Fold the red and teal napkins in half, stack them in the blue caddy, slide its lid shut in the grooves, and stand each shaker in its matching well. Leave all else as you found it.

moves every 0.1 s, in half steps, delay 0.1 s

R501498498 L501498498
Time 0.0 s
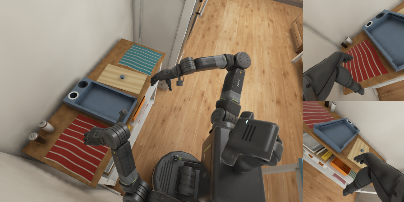C558 R528674380500600500404500528096t515488623i521606624m504606625r487607622l472604602e628630393 L454673298500600500596500472096t515512623i521394624m504394625r487393622l472396602e498682241

Lm500502500
Li498500500m500519499r500511501l500502501
R501496496 Li496500500m500544485r500542494l502524507
Li495500500m501554462r502563467l506554496
Lm502539457r503549448l507560468
Li498500500m502516471r502521458l505536455
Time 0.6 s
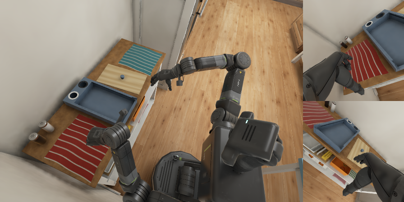C558 R528674380500600500404500528096t515488623i521606624m504606625r487607622l472604602e628630393 L454673298500600500596500472075t515512623i517395624m505448598r489451601l476440605e498682241

R501498498 Ll501510466
Lm500501494l500499485
Lm500500495r500500498
Rm500498500 Lr500500498l500499497
Ri498500500m500481499r500489501l500498501 Lr500500498
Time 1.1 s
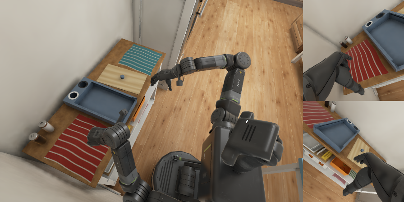C558 R528674380500600500404500528096t515488623i521606624m504606625r487607622l472604602e628630393 L454673298500600500596500472072t515512623i515394624m506456575r490461569l478461561e498682241

Ri496500500m500456485r500458494l502476507 Lr500500498
Ri495500500m502446462r502437467l506446496 Ll501500500
Rm502461457r503451448l507440468
Ri498500500m502484471r502479458l505464455 Lr500499499
Rl501490466
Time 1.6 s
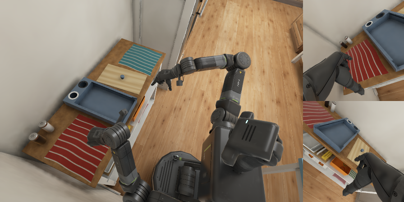C558 R528674380500600500404500528072t515488623i516604624m506545584r490540579l478540585e628630393 L454673298500600500596500472072t515512623i515394624m506456574r490461567l479461560e498682241

Rm500499494l500501485
Rm500500495r500500498
Rr500500498l500501497
R499496494497500500500r500500498
R497494487493502502500r500500498
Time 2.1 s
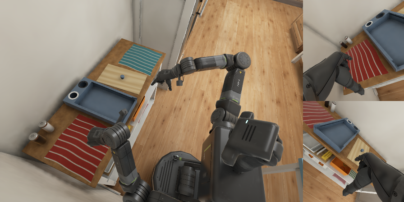C558 R528674380500600500404500528072t515488623i515606624m506544574r490539569l478539560e628630393 L454673298500600500596500472072t515512623i515394624m506456574r490460566l479461560e498682241

R494492482486504504500e498496499
R491490477481506505500r500501499l501500500e500492497
R487486471475508505500r500501499e497490497
R485482465470510509500e497494497 L501498496
R480474461464514509500e498494499
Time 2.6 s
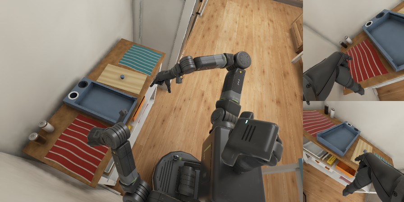C558 R525672375496599484405502532072t515488623i515606624m506544574r490540567l479539560e628628392 L454673298500600500596500472072t515512623i515394624m506456574r490460566l479461560e498682241

R477470458458516510500e496492499
R473462454451518509500e493490499
R471452453446520510500e494490498
R467444452440522510500e493490499
R463434454436524512500e491490498
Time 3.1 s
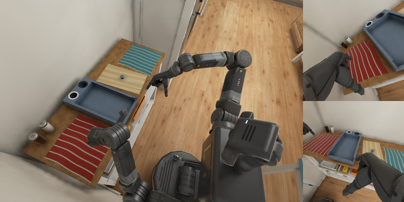C558 R519663363484584448411510544072t515488623i515606624m506544574r490540567l479539560e626625392 L454673297500600500596500472072t515512623i515394624m506456574r490460566l479461560e498682241

R459424459431528511500e491488498
R458416466426530509500e488488498
R453406475420530509500e488486498
R450398485416534508500e486486499
R450394498412536506500e484486497
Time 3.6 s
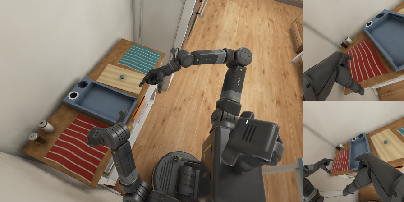C558 R507641353461537416421534551072t515488623i515606624m506544574r490540567l479539560e624621391 L454673297500600500596500472072t515512623i515394624m506456574r490460566l479461560e498682241

R450390511405536505500e484486497
R450392526404536504500e481486498
R450396542399538503500e478486498
R453404554398538502500e478486498
R454416568395538499500e476486498
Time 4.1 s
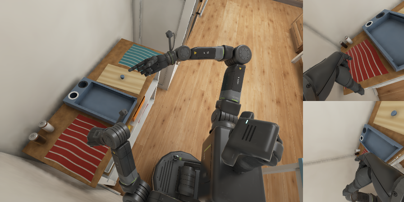C558 R492613360435468431434569531072t515488623i515606624m506544574r490540567l479539560e619617390 L454673297500600500596500472072t515512623i515394624m506456574r490460566l479461560e498682241

R457430578392538499500e474486497
R462448585390536498500
R466468589389538497500
R472486588390536495500
R478504578391534494500
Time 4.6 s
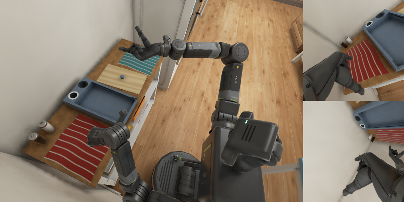C558 R481598385422438506438576479072t515488623i515606624m506544574r490540567l479539560e612613389 L454673298500600500596500472072t515512623i515394624m506456574r490460566l479461560e498682241

R482510557390532495500e471482492
R487504523389526497500e469482490
R489500491388522498500e472478487
R493504484390522498500e473478486
R496518492391526494500e470482489
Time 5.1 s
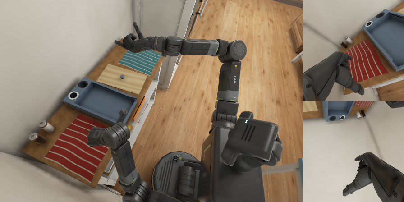C558 R477601396429480568430535438072t515488623i515606624m506544574r490540567l479539560e605608386 L454673298500600500596500472072t515512623i515394624m506456574r490460566l479461560e498682241

R499536502397530490500e469492493
R503546500401530489500e470494496
R504558493407530484500e470498496
R506564489417528478500
R506576489428524474500
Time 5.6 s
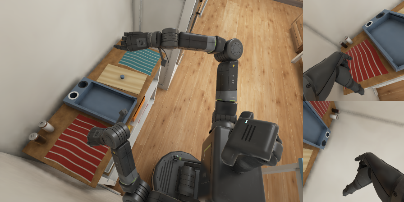C558 R478616396450550571416491447072t515488623i515606624m506544574r490540567l479539560e598605384 L454673298500600500596500472072t515512623i515394624m506456574r490460566l479461560e498682241

R508576491435522472500
R510574488440518472500e469504500
R510562482448516473500e471502497
R511554478451514475500e473504498
R512544473455512476500e474506500
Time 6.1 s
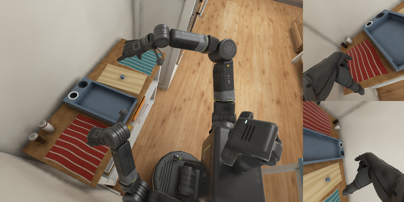C558 R481635392477589539406490469072t515488623i515606624m506544574r490540567l479539560e591606384 L454673298500600500596500472072t515512623i515394624m506456574r490460566l479461560e498682241

R510536472460510480500e479506501
R509528474466508482500e479506501
R507522475469508485500e482508500
R508516478473506488500e484506500
R505510481479504491500
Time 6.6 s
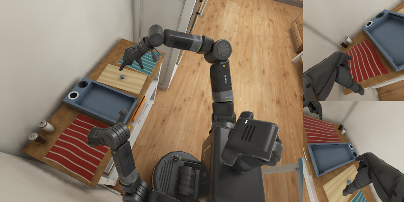C558 R483644385495599509402497479072t515488623i515606624m506544574r490540567l479539560e586608384 L454673297500600500596500472072t515512623i515394624m506456574r490460566l479461560e498682241

R504506485484502492500
R505504488489502494500
R504500493493502496500
R502498494
hold
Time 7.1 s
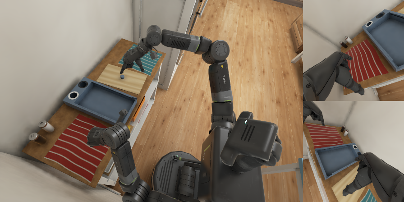C558 R484646382501600498402500481072t515488623i515606624m506544574r490540567l479539560e584609384 L454673297500600500596500472072t515512623i515394624m506456574r490460566l479461560e498682241

hold
hold
hold
R504496495
R504494495
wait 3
